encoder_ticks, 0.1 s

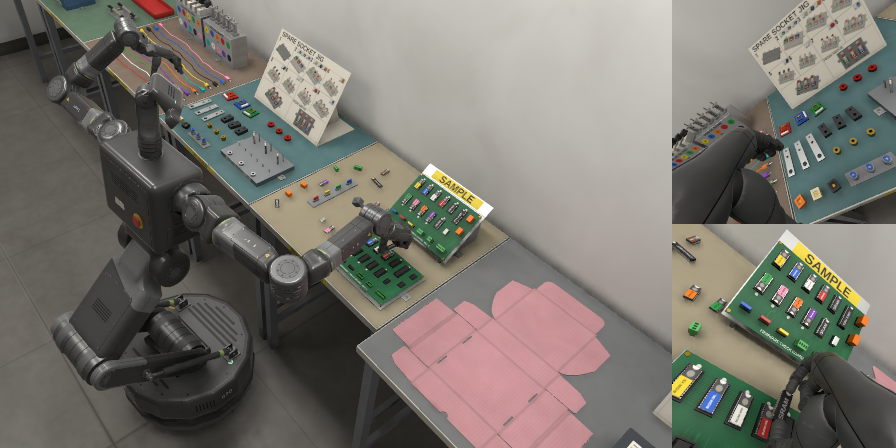R joints -25 88 37 92 81 -58 13, 466 -571 52, 0 1 -100, 98 -18 0, 20, tips 17 23 107, 17 70 108, 7 45 63, -10 43 56, -22 42 51. L joints 116 92 -66 116 93 -95 24, 359 431 238, 0 0 -100, -100 0 0, 96, tips 15 12 123, 21 -106 124, 4 -106 125, -13 -107 122, -28 -104 102. Torso joints 215. Base. Camera -560 -1250 1346, 53 47 -70, 70 -71 5
1760,3052,2468,3091,2973,1384,2195,20,17,23,107,17,70,108,7,45,63,-10,43,56,-22,42,51,3368,3097,1298,3368,3110,964,2324,96,15,12,123,21,-106,124,4,-106,125,-13,-107,122,-28,-104,102,215,0,0,2048

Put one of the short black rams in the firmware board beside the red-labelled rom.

1776,3013,2474,3033,3021,1374,2040,4,17,31,104,18,60,104,7,44,63,-10,43,56,-21,41,51,3367,3097,1298,3368,3110,964,2324,96,15,12,123,21,-106,124,4,-106,125,-13,-107,122,-28,-104,102,215,0,0,2048
